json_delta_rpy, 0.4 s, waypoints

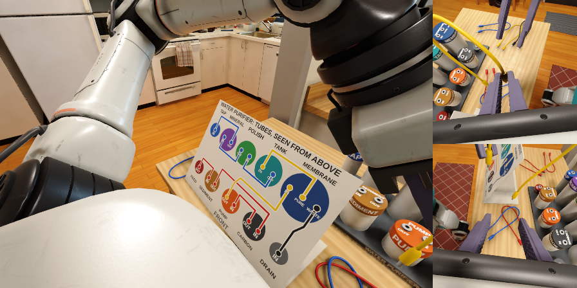R 401 -85 285, 5 72 -70, 100 -6 0, 56. L 353 46 340, 32 -55 -77, -86 -50 0, 12. Base. Head 59 36. Camera 115 75 519, 42 69 -59, 86 -52 0

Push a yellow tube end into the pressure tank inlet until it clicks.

{"right": {"position": {"x": -0.3, "y": -1.0, "z": -0.1}, "rotation": {"roll": 0.1, "pitch": 0.0, "yaw": 0.0}}, "left": {"position": {"x": 0.0, "y": -0.1, "z": 0.1}, "grip": 0.00}, "base": {"forward": 0.3, "left": 0.0, "turn_left": 4.3}}
